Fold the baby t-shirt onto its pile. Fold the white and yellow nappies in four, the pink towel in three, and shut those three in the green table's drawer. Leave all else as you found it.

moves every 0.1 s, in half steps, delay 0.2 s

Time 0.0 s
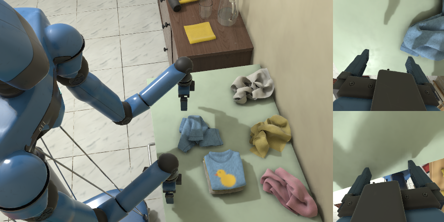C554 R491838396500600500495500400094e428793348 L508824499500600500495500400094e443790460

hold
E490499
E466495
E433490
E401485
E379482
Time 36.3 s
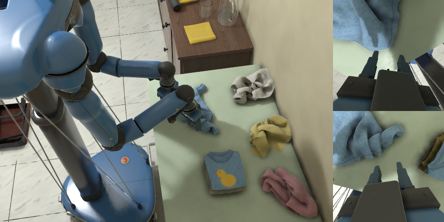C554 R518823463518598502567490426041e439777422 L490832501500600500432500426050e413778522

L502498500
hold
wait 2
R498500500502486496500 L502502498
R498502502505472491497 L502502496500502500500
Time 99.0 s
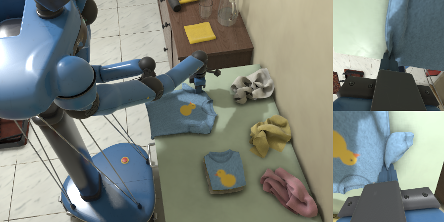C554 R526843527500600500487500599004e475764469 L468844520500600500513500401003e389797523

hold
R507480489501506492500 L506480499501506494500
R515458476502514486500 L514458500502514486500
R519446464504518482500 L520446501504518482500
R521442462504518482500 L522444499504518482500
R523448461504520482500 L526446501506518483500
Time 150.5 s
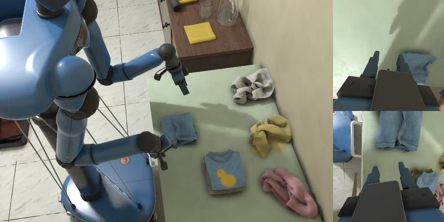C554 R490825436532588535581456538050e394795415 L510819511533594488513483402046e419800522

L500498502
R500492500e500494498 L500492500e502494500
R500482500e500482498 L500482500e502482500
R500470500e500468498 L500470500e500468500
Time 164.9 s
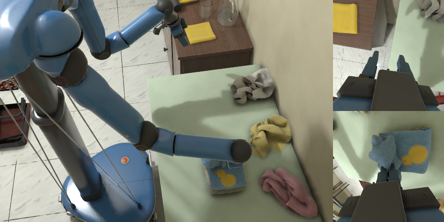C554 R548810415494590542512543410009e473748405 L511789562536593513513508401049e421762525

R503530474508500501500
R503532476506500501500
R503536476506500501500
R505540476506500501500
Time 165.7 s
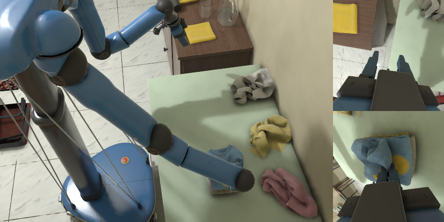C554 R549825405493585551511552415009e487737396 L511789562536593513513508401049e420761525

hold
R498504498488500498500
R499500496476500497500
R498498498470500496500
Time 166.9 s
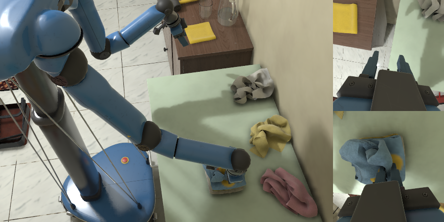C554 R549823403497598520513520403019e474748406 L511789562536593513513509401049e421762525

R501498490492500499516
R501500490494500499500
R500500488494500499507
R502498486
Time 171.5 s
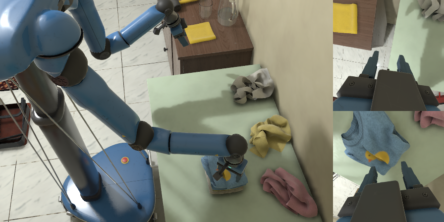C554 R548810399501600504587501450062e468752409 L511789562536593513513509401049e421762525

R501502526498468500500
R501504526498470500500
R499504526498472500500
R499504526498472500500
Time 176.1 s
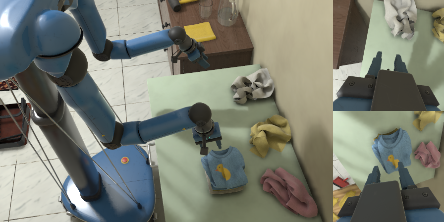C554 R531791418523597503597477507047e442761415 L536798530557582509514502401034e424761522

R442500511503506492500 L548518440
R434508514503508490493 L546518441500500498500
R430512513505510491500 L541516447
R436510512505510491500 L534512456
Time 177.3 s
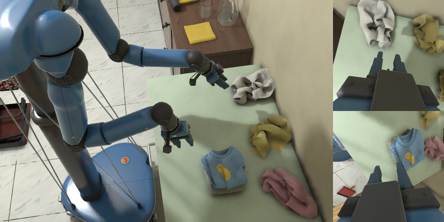C554 R507791422534594505594467495040e411761414 L555805507561579508513500401030e440758517

R500538500e498538500 L500538500e500538500
R502548500e498542500 L500548500e500542500
R502550500e496540499 L500550500e500540500
R500544500e498538500 L500542500e500538500
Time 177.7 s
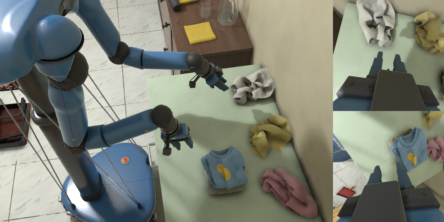C554 R507796422534594505594467495040e411765414 L554810507561579508513500401030e440762517

R498540500e498538500 L500538500e500538500
R498538500e498540500 L500538500e502540500
R498538500e500540500 L500538500e500540500
R500536500e500540500 L500538500e500540500
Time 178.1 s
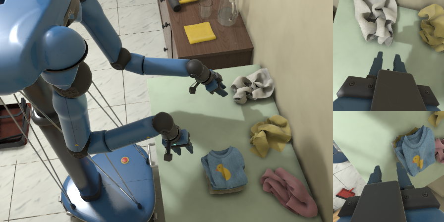C554 R507807422534594505594467495040e411774414 L555820507561579508513500401030e440771517

R500530500e502540500 L500530500e500540500
R500516500e504530501 L500516500e500530500
hold
hold
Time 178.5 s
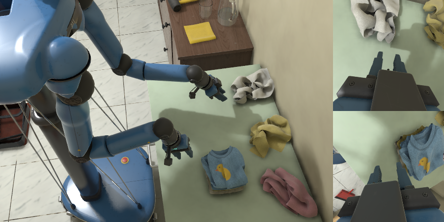C554 R507815422534594505594467495040e411783414 L555828507561579508513500401030e440780517

hold
hold
L516504500
L532506500
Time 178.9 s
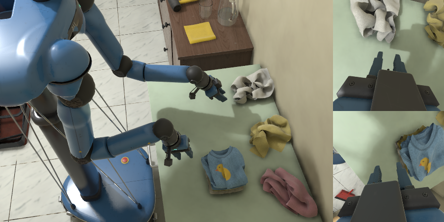C554 R507815422534594505594467495040e411784414 L555829507561579508513500401030e440781517

L542508499
L542510499
L540510501
L538514503
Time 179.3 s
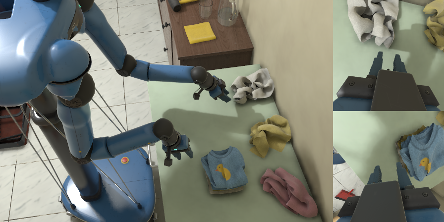C554 R507815422534594505594467495040e411784414 L560830507561579508513500401030e446779516

L536522505
L532530504
L526534503
L522532503
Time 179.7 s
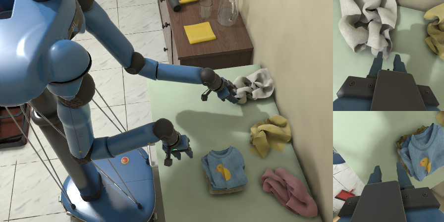C554 R507815422534594505594467495040e411784414 L570835507561579508513500401030e458774515

L512518502
hold
L498500500
hold
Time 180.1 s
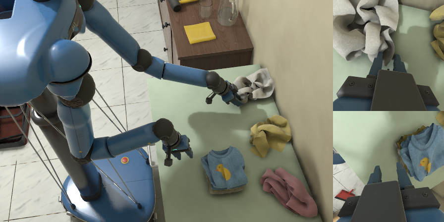C554 R507815422534594505594467495040e411784414 L574840508561579508513501401030e463771514

hold
hold
L500500500500500500493
hold
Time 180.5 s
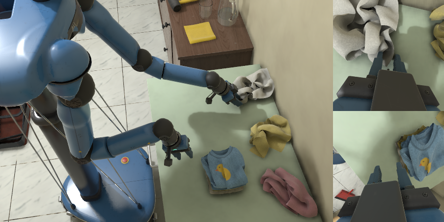C554 R507815422534594505594467495040e411784414 L574840508561579508513500401030e463771514

L502500500
hold
L500498500
hold
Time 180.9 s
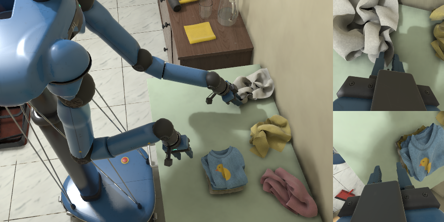C554 R507815422534594505594467495040e411784414 L574840508561579508513500401023e463771514

hold
L500500500500500500492
hold
L502498500
hold
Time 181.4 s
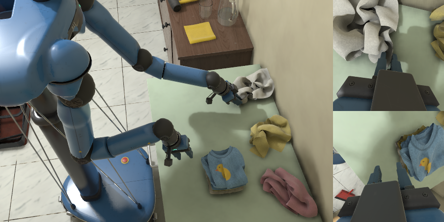C554 R507815422534594505594467495040e411784414 L574840508561579508513500401015e463771514

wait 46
L500500500500500500493
hold
hold
hold
L500498500
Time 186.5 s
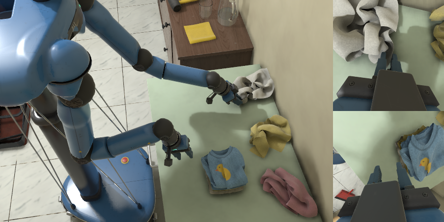C554 R507815422534594505594467495040e411784414 L575840508561579508513500401015e463770514

hold
hold
L500500500500500500495
hold
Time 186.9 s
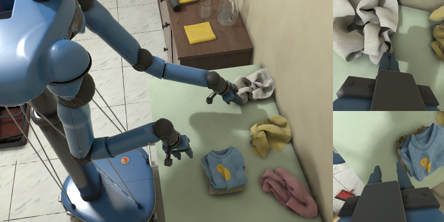C554 R507815422534594505594467495040e411784414 L575840508561579508513500401005e463770514

hold
hold
L502500500
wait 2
L494470503
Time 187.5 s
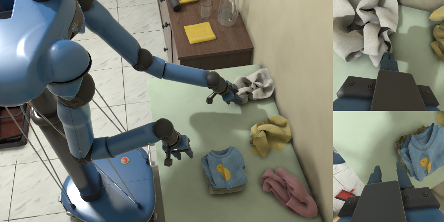C554 R507815422534594505594467495040e411784414 L575840508561579508513500401002e464770514

L489442507
L485428508
L485426508
L485426508
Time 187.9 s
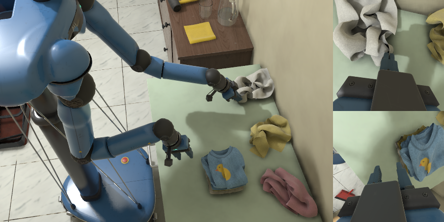C554 R507815422534594505594467495040e411784414 L574834508561579508513500401002e460772515

L483428508502504498500
L481428508507506495500
L479428507509508493500
L479426505511510491500
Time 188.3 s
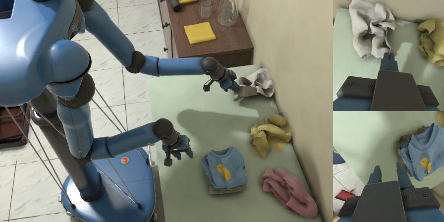C554 R507815422534594505594467495040e411784414 L569816510562578508511501401002e453776516

L477426505513512492500
L477426505513514490500
L479428507513514490500
L479428507513512492500
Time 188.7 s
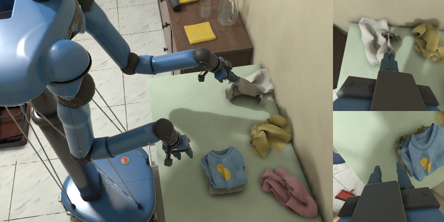C554 R507815422534594505594467495040e411784414 L564799511568573509503510401002e448779517

L481428506513510492500
L483428506513510492500
L483428506513510492500
L481426506513510492500
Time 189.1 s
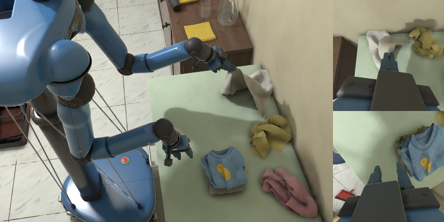C554 R507815422534594505594467495040e411784414 L560783513574567510495519402002e446779517

L481424506513510492500
L483422506513508492500
L483422508513508492500
L483424506513510492500
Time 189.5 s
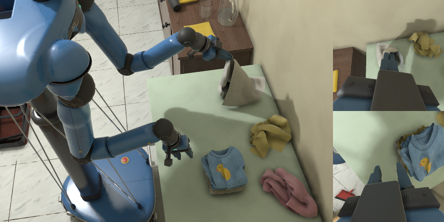C554 R507815422534594505594467495040e411784414 L556769514578562510490528405002e446779517

L485428506513508492500
L487434506515508492500
L487438504515508494500
L487444504513508494500
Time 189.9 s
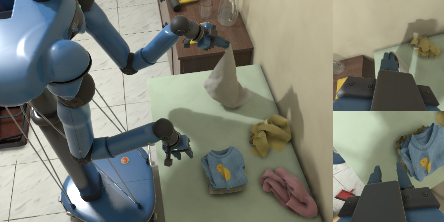C554 R507815422534594505594467495040e411784414 L552751516583555511486540409002e451777517

L490454503513508496500
L494474503508504497500
hold
hold
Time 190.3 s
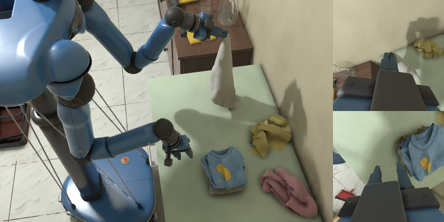C554 R507815422534594505594467495040e411784414 L550740516585551511482548414002e454776516

hold
hold
hold
hold
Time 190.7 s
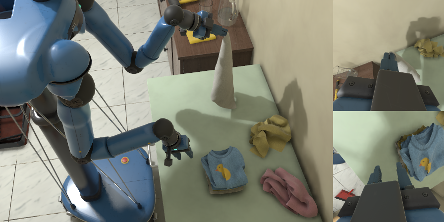C554 R507815422534594505594467495040e411784414 L550739517586550511482550415002e454776516

hold
hold
hold
hold
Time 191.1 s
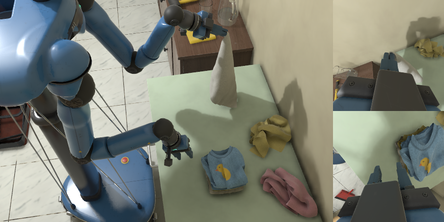C554 R507815422534594505594467495040e411784414 L550739517586550511482549415002e454776516

hold
hold
hold
hold
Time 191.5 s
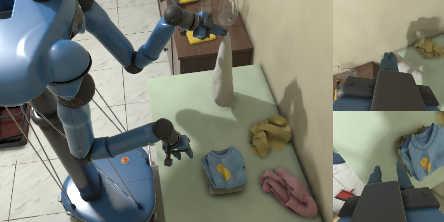C554 R507815422534594505594467495040e411784414 L550739517586550511482549415002e454776516

hold
hold
hold
hold
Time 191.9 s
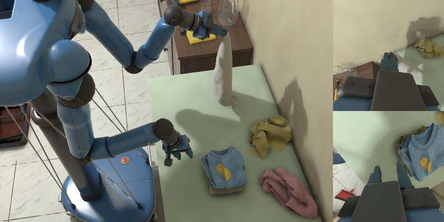C554 R507815422534594505594467495040e411784414 L550739517586550511482549415002e454776516

hold
hold
hold
hold
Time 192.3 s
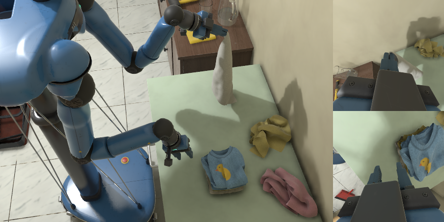C554 R507815422534594505594467495040e411784414 L550739517586550511482549415002e454776516

hold
hold
hold
hold
hold
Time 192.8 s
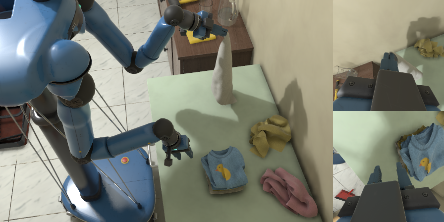C554 R507815422534594505594467495040e411784414 L550739517586550511482549415002e454776516

hold
hold
hold
hold
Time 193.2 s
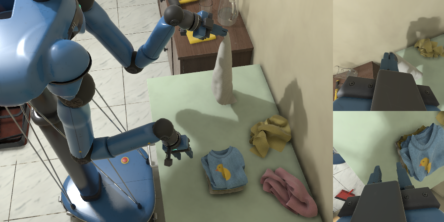C554 R507815422534594505594467495040e411784414 L550739517586550511482549415002e454776516

hold
hold
L511528491509506505500
L518556482515510510500
L502560482513510510500
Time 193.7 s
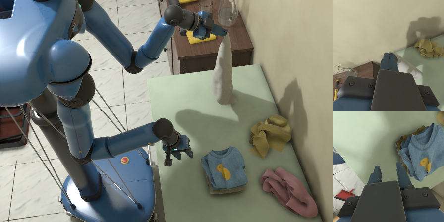C554 R507815422534594505594467495040e411784414 L550740516586550511482550415002e454776516

L480554483509508509500
L460548485507506509500
L445546485505504509500
L439546486505504509500
